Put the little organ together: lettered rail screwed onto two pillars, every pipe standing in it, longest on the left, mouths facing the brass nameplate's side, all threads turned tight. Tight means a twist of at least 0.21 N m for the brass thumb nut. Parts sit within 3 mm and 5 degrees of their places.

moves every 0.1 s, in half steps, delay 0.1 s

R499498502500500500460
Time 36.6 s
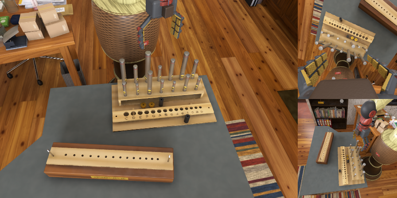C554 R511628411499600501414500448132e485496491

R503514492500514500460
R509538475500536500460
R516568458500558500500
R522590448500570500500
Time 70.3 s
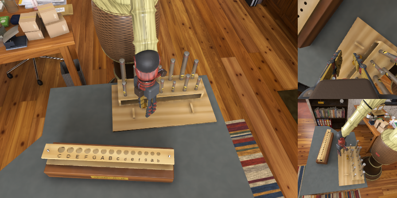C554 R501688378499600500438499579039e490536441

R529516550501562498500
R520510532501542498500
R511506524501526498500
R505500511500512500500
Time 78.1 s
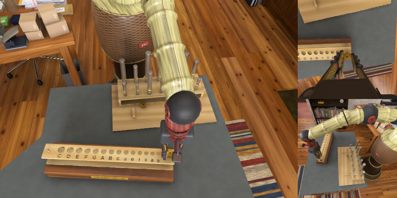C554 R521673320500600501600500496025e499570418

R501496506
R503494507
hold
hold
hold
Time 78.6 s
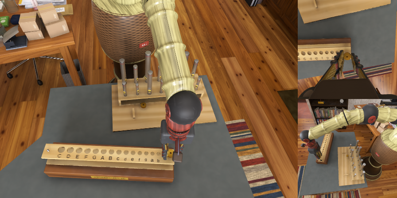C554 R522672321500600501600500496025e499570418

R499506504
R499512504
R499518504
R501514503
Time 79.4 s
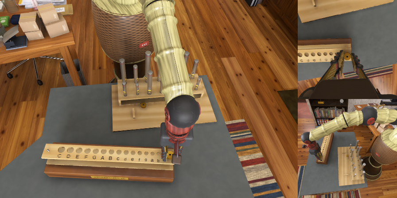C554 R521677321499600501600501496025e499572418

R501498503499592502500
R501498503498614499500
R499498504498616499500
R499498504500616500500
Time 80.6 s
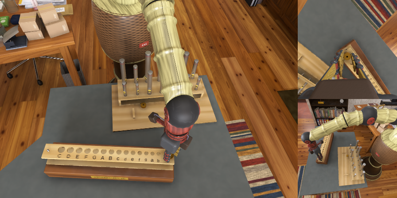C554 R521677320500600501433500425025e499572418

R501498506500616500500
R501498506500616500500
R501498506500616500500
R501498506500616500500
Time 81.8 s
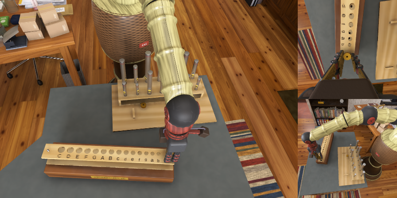C554 R521677321499600501505499600025e499572418

R502498504500616500500
R502498504500614500500
R502498504500608500500
R502498504500570500500
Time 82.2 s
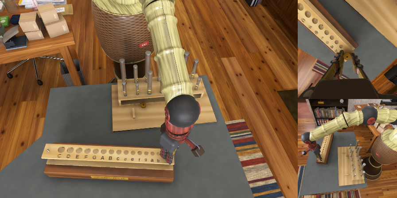C554 R521677321499600501570500572025e499572418

R502498504500528500500
hold
hold
R499496504500500500500
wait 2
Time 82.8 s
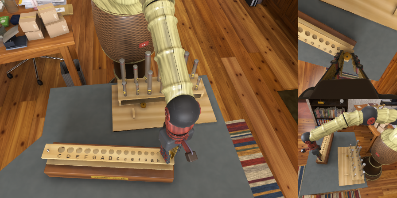C554 R521677321499600501589500546025e499572418

hold
R501496506500500500514
hold
hold
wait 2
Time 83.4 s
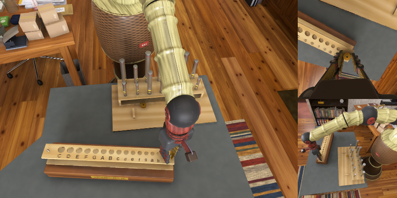C554 R522677321499600501589500546031e499572418

hold
R499494502500496500500
R501496503500462500500
R499500504500420500500
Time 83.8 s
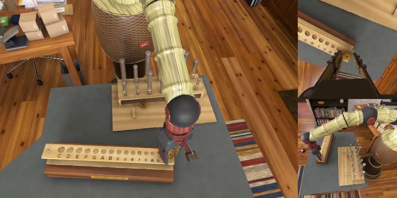C554 R522677321499600501588500547039e499572418

R500500507500392500500
R499498504498386499500
R499494504498384499500
R499496504500384500500
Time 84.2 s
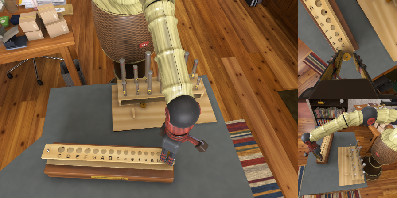C554 R522677321499600501540500592039e499572418

R499494504500384500500
R499496504500384500500
R499496504500384500500
R499496504500386500500
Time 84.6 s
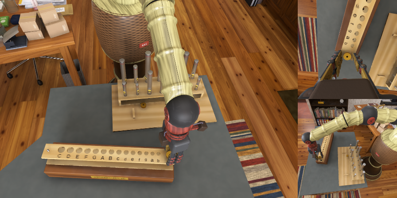C554 R521677321500600500470499595039e499571418

R499494504500386500500
R498496503500384500500
R501496503500384500500
R501496503500384500500
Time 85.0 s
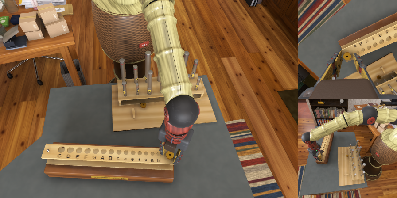C554 R521677321500600501406499533039e499572418

R501496503499384502500
R499496504499384502500
R502496504500386500500
R501496503500386500500
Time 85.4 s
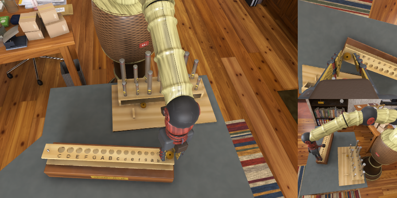C554 R521677321499600501412499453039e499572418

R501498503500384500500
R499496504500384500500
R501494506500384500500
R501494506500384500500
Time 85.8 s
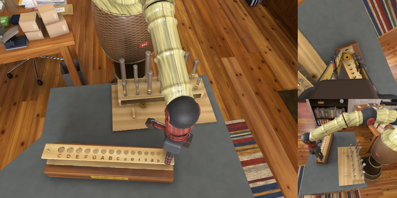C554 R521677320499600501465500406039e499573418

R502496504500384500500
R502496504500386500500
R501496506500386500500
R501496506498384499500
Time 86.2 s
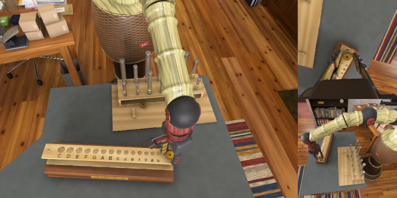C554 R522677320499600501553501415039e499573418

R499496504498384499500
R499494504500388500461
R499496504500422500500
R501496506500466500500
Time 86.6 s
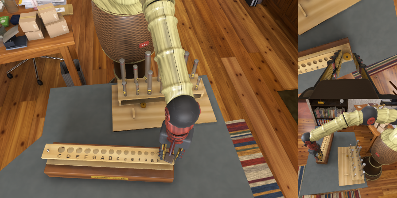C554 R522677321499600500598501481039e499572418

hold
R501494506500500500500
hold
R502496504
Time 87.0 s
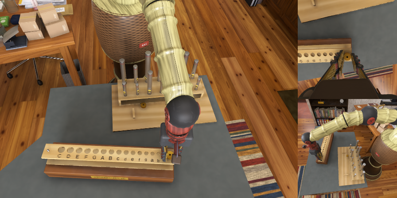C554 R521677321499600501600501496025e499572418

hold
hold
hold
R502496504500502500500
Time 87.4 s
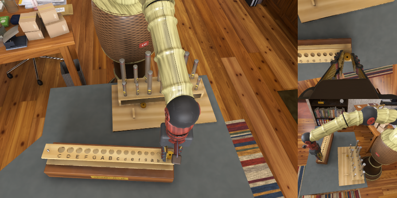C554 R521677321499600501600501496024e499572418

R502496504500536500500
R502496504500582500500
R501496503500610500500
R501496503500616500500
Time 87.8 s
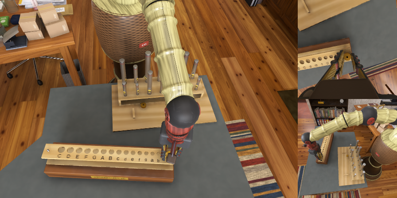C554 R521677321499600501595501470024e499572418

R501496503500616500500
R501496503500616500500
R501496503500618500500
R499496504500618500500
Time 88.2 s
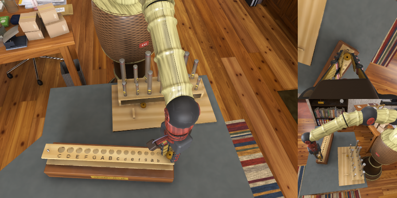C554 R521677321500600501552501415024e499572418

R499496504500616500500
R499496504500616500500
R499496504500616500500
R499496504500616500500
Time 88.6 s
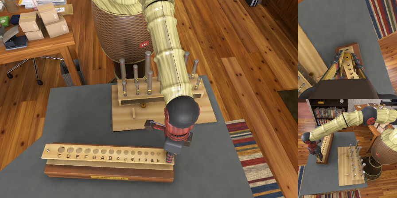C554 R521677320500600501462500407024e499572418

R499496504500616500500
R500496507500616500500
R500496507500616500500
R500496507500616500500
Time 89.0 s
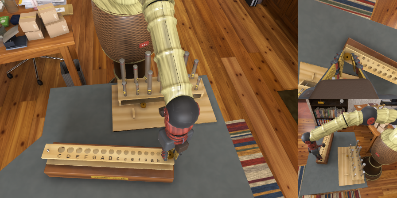C554 R521677320499600500406500465024e499572418

R500496507500616500500
R500496507500616500500
R501496506500616500500
R501496506500616500500
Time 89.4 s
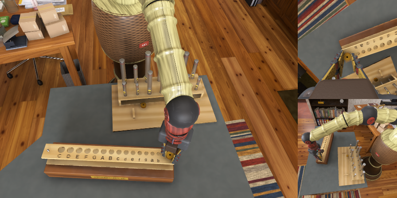C554 R521677321499600500406499535024e499572418

R503496507500616500500
R503496507500616500500
R503496507500616500500
R503496507500616500500
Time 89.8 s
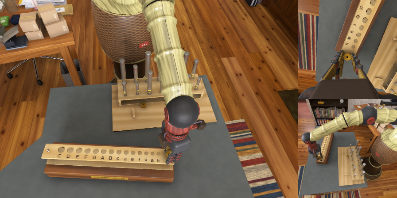C554 R521677321499600501472499596024e499572418

R504496505500614500500
R504496505500614500500
R502496504500616500500
R502496504500614500500
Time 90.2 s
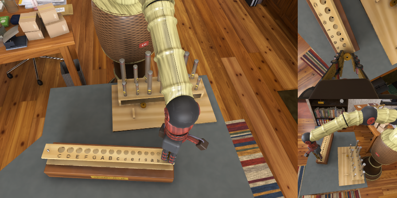C554 R521678321499600501542500591024e499572418

R502496504500580500500
R502496504500536500500
hold
hold
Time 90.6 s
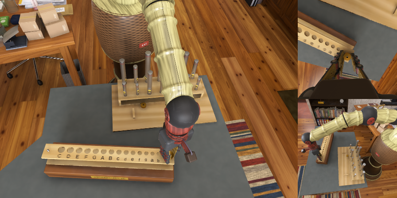C554 R521678321499600501589500545024e499572418

R502496504500498500514
hold
hold
hold
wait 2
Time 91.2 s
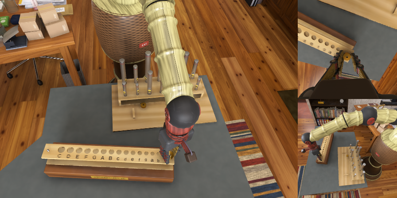C554 R522678321499600501589500545030e499572418

R499494504498496499500
R499494504498464499500
R498492506500420500500
R498494506500394500500
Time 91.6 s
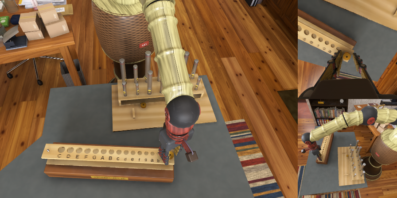C554 R522677321500600500585500553038e499572418

R499496504500386500500
R499498504500384500500
R499496504500384500500
R499494504500384500500
